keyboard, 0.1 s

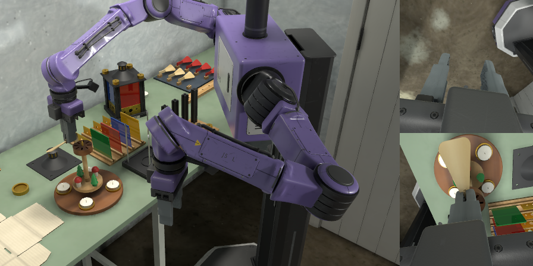R -350 754 1112, -1 100 -1, -78 0 62, 2. L -50 716 775, 0 100 0, 29 0 96, 46. Base. Camera 986, 1 55 83, 100 -2 0

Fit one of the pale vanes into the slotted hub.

R> f1 x2
